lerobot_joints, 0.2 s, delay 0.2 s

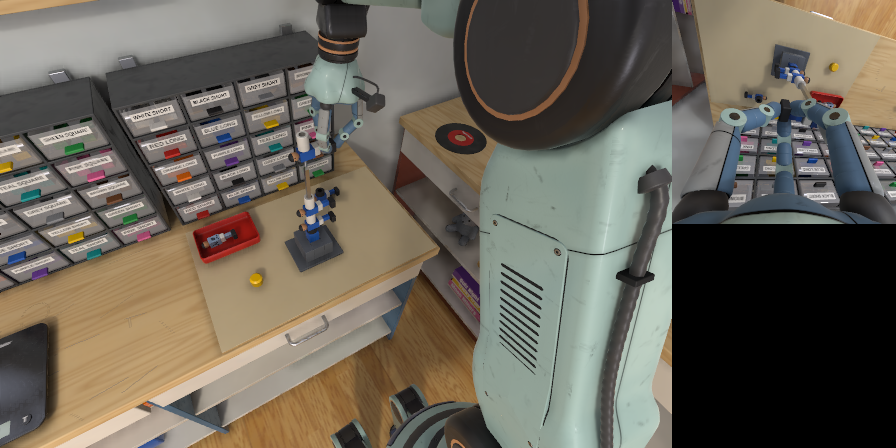R joints 8 11 84 7 76 -83, 473 -42 327, 0 9 -100, 29 95 9, 10, tips 0 -12 146, 13 8 146, -11 7 146. Torso joints 232. Base. Head -28 52. Camera 41 175 693, 55 -29 -78, -47 -88 0
{"j1.pos": 8.2, "j2.pos": 11.3, "j3.pos": 84.2, "j4.pos": 6.8, "j5.pos": 75.9, "j6.pos": -82.7, "grip.pos": 7, "thumb_x.pos": 0.0, "thumb_y.pos": -11.6, "thumb_z.pos": 146.0, "index_x.pos": 12.8, "index_y.pos": 7.6, "index_z.pos": 146.2, "middle_x.pos": -10.9, "middle_y.pos": 6.7, "middle_z.pos": 146.3, "t1.pos": 231.7, "forward.pos": 0.0, "left.pos": 0.0, "turn_left.pos": 0.0, "pan.pos": -27.9, "tilt.pos": 51.6}

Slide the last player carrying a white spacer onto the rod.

{"j1.pos": 8.3, "j2.pos": 11.2, "j3.pos": 85.7, "j4.pos": 7.2, "j5.pos": 73.9, "j6.pos": -83.1, "grip.pos": 0, "thumb_x.pos": 0.0, "thumb_y.pos": -1.4, "thumb_z.pos": 140.9, "index_x.pos": 0.4, "index_y.pos": -0.5, "index_z.pos": 139.1, "middle_x.pos": 1.1, "middle_y.pos": -0.5, "middle_z.pos": 139.2, "t1.pos": 231.7, "forward.pos": -0.1, "left.pos": -0.2, "turn_left.pos": 0.0, "pan.pos": -27.8, "tilt.pos": 51.6}
